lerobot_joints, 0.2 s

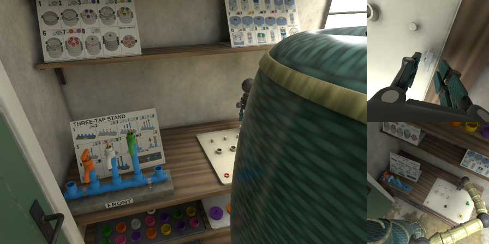R joints 92 55 62 82 -85 -65 126, 804 -478 88, 0 0 -100, 98 -19 0, 40. Torso joints 776. Base. Camera -90 328 722, 81 -34 -48, -41 -91 -4
{"j1.pos": 92.5, "j2.pos": 55.2, "j3.pos": 62.3, "j4.pos": 81.9, "j5.pos": -84.6, "j6.pos": -64.8, "j7.pos": 126.0, "grip.pos": 36, "t1.pos": 776.0, "forward.pos": 0.0, "left.pos": 0.0, "turn_left.pos": 0.0}

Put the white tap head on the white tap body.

{"j1.pos": 92.5, "j2.pos": 55.2, "j3.pos": 62.3, "j4.pos": 82.0, "j5.pos": -84.6, "j6.pos": -64.8, "j7.pos": 126.0, "grip.pos": 36, "t1.pos": 776.0, "forward.pos": 0.0, "left.pos": 0.0, "turn_left.pos": 0.0}
